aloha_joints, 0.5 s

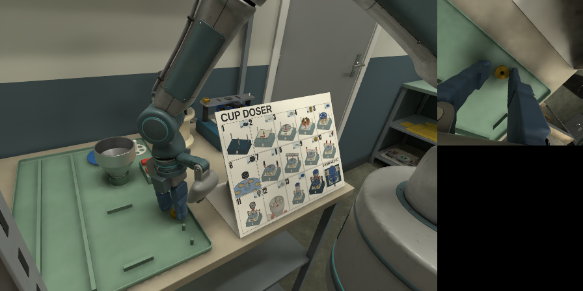R joints -46 51 101 -4 36 -64, 400 367 27, -7 -13 -99, -92 -38 11, 37. Torso joints 255. Base. Camera -3 557 483, 70 -50 -50, -54 -84 8
[-0.800, 0.889, 1.760, -0.064, 0.629, -1.109, 0.41, 0.255, 0.000, 0.000, 0.000]

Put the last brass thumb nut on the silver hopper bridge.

[-0.796, 0.905, 1.759, -0.053, 0.610, -1.123, 0.00, 0.255, 0.000, 0.000, 0.000]
